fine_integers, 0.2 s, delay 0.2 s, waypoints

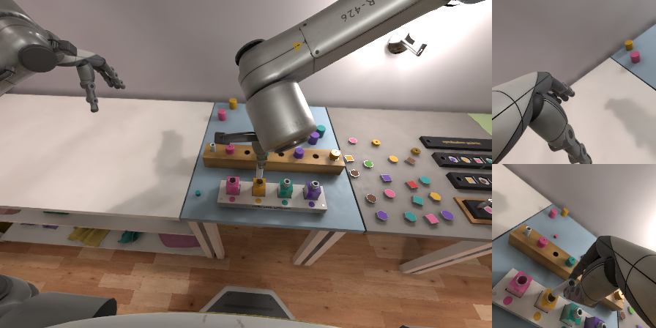R 455 -7 170, 1 0 -100, 100 0 1, 4, tips 16 35 134, 17 63 135, 7 48 69, -11 46 61. L 608 441 234, 0 0 -100, -100 0 0, 104, tips 9 10 133, 25 -112 135, 6 -113 135, -11 -113 131. Base. Camera 131 8 537, 64 5 -77, 7 -100 0
45517,-684,16991,22173,22226,87,406,1594,3480,13436,1707,6252,13534,713,4759,6870,-1072,4551,6078,60826,44075,23435,22200,-22183,-17,10370,877,991,13309,2491,-11246,13485,649,-11256,13531,-1138,-11319,13131,0,0,0

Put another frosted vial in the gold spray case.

45082,-788,16843,22204,22239,54,0,1670,4634,13040,1903,5176,13152,712,4862,6797,-1072,4639,5986,60842,44112,23423,22213,-22196,-13,10370,877,991,13309,2492,-11246,13485,649,-11256,13531,-1139,-11319,13131,41,42,2
